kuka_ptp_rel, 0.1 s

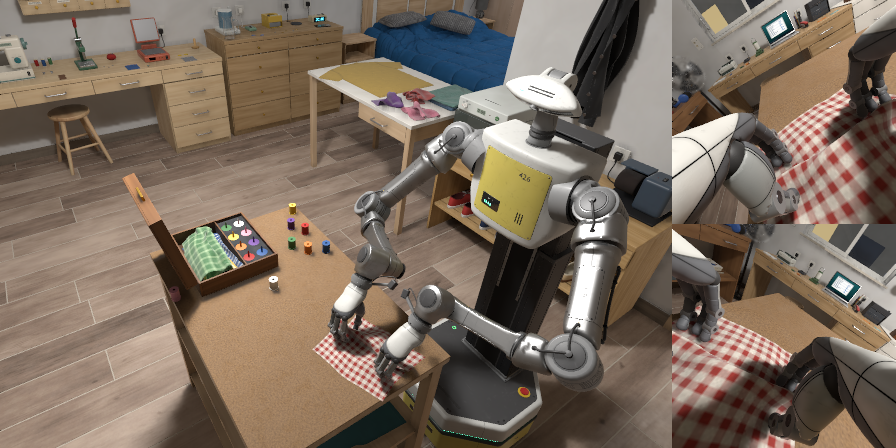R joints 33 30 -55 107 14 -71 61, 619 -62 17, 3 11 -99, 98 18 5, 37, tips 14 24 133, 25 76 135, 6 79 136, -11 73 131. L joints 51 41 -83 114 13 -81 107, 591 86 16, 6 -10 -99, -98 -19 -4, 36, tips 15 -25 133, 25 -75 136, 7 -79 135, -11 -72 132. Torso joints 725. Base. Camera 1145 634 1054, -45 -67 -59, -84 54 2

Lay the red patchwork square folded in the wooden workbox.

R: GRIP(47.5)
L: PTP_REL {A1 0.10, A2 0.07, A3 0.17, A4 0.11, A5 0.48, A6 -0.01, A7 -0.14}
L: GRIP(47.7)
